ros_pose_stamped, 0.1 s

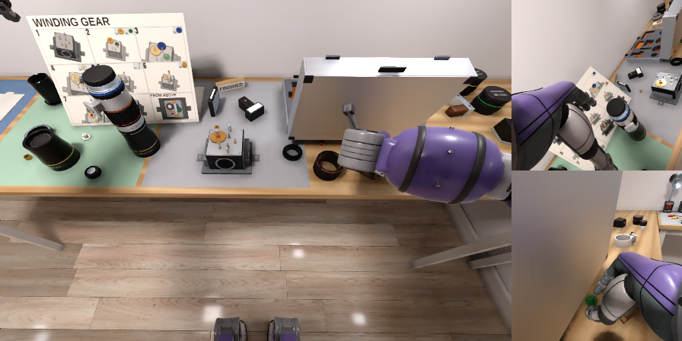R 526 -278 68, 60 8 -79, 12 -99 0, 11, tips 15 28 124, 15 65 125, 7 43 74, -10 40 66. L 482 422 374, 0 0 -100, -86 50 0, 96, tips 15 12 123, 21 -106 124, 4 -106 125, -13 -107 122. Base. Head 0 57. Camera 139 0 522, 54 0 -84, 0 -100 0
right_pose: {position: {x: 0.5258, y: -0.2779, z: 0.0677}, orientation: {x: -0.945, y: -0.058, z: -0.321, w: 0.022}}
right_gripper: {position: 0.0114}
right_thumb: {thumb_x: 0.0153, thumb_y: 0.0280, thumb_z: 0.1244}
right_index: {index_x: 0.0152, index_y: 0.0654, index_z: 0.1253}
right_middle: {middle_x: 0.0067, middle_y: 0.0433, middle_z: 0.0738}
right_ring: {ring_x: -0.0099, ring_y: 0.0401, ring_z: 0.0659}
left_pose: {position: {x: 0.4823, y: 0.4218, z: 0.3736}, orientation: {x: -0.499, y: 0.867, z: 0.000, w: 0.000}}
left_gripper: {position: 0.0960}
left_thumb: {thumb_x: 0.0150, thumb_y: 0.0120, thumb_z: 0.1231}
left_index: {index_x: 0.0211, index_y: -0.1057, index_z: 0.1242}
left_middle: {middle_x: 0.0040, middle_y: -0.1062, middle_z: 0.1253}
left_ring: {ring_x: -0.0126, ring_y: -0.1069, ring_z: 0.1215}
base: {forward: 0.0000, left: 0.0000, turn_left: 0.000}
head: {pan: 0.000, tilt: 0.996}

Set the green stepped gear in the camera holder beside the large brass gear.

right_pose: {position: {x: 0.5300, y: -0.2925, z: 0.0543}, orientation: {x: -0.944, y: -0.059, z: -0.323, w: 0.018}}
right_gripper: {position: 0.0116}
right_thumb: {thumb_x: 0.0152, thumb_y: 0.0282, thumb_z: 0.1244}
right_index: {index_x: 0.0148, index_y: 0.0650, index_z: 0.1254}
right_middle: {middle_x: 0.0066, middle_y: 0.0434, middle_z: 0.0739}
right_ring: {ring_x: -0.0099, ring_y: 0.0399, ring_z: 0.0657}
left_pose: {position: {x: 0.4823, y: 0.4216, z: 0.3732}, orientation: {x: -0.499, y: 0.867, z: 0.000, w: 0.000}}
base: {forward: 0.0000, left: -0.0001, turn_left: 0.000}
head: {pan: 0.002, tilt: 0.996}
